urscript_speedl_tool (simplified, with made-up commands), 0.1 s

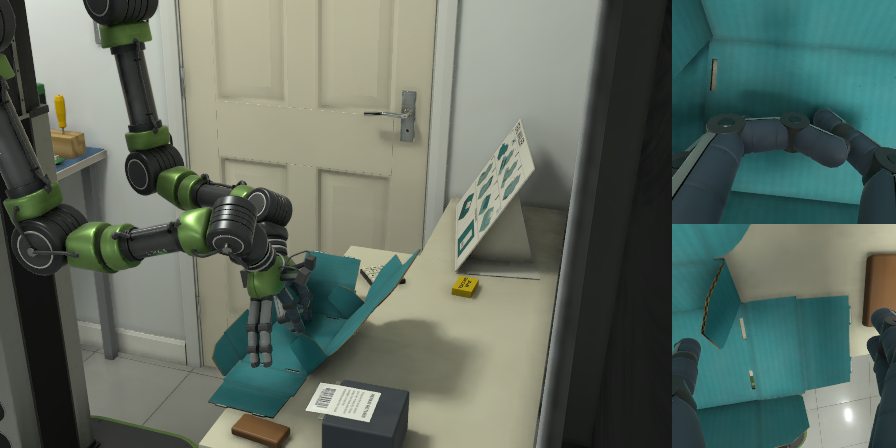R -89 693 1123, 20 96 -21, -38 -12 -92, 126, tips 0 -76 145, 12 74 147, -12 74 147. L -54 760 1304, 44 89 -9, -34 8 -94, 20, tips 0 32 146, 12 22 98, -12 -31 147. Base. Camera 1563, 0 39 92, 100 -1 0

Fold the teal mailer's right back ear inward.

right: speedl(in_tool([-0.170, 0.135, -0.049, 0.22, 0.24, -0.04]), a=5)
right: rq_move(0)
right: set_thumb([0.000, 0.011, 0.010])
right: set_index([0.000, 0.000, 0.000])
right: set_middle([0.000, 0.000, 0.000])
left: speedl(in_tool([0.000, 0.000, 0.000, 0.00, 0.00, 0.00]), a=5)
left: rq_move(194)
left: set_thumb([0.000, 0.000, 0.000])
left: set_index([0.000, 0.000, 0.000])
left: set_middle([0.000, 0.000, 0.000])
set_base([0.000, 0.000, 0.00])
